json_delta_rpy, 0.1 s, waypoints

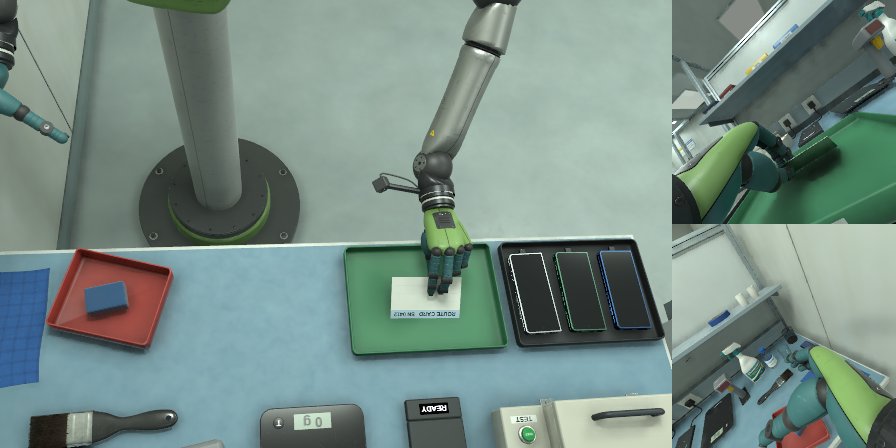R 532 -88 1163, 54 71 -45, 77 -63 -7, 96, tips 15 -12 123, 21 106 124, 4 106 125, -13 107 122, -28 104 102. L 526 538 889, 72 13 -68, -67 -12 -73, 0, tips 15 -38 125, 24 -53 126, 6 -53 125, -10 -43 56, -22 -42 51. Camera 908 292 1878, -44 5 -90, -10 99 10

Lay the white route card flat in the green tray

{"right": {"position": {"x": 0.1, "y": -0.1, "z": 0.0}}, "left": {"position": {"x": 0.6, "y": 0.1, "z": 0.8}, "grip": 0.31, "thumb": {"thumb_x": -0.1, "thumb_y": 16.7, "thumb_z": 0.0}, "index": {"index_x": -0.1, "index_y": -17.2, "index_z": 0.0}, "middle": {"middle_x": 0.0, "middle_y": -17.7, "middle_z": 0.9}, "ring": {"ring_x": 0.0, "ring_y": 2.3, "ring_z": 6.2}, "little": {"little_x": 0.9, "little_y": 2.2, "little_z": 5.2}}}
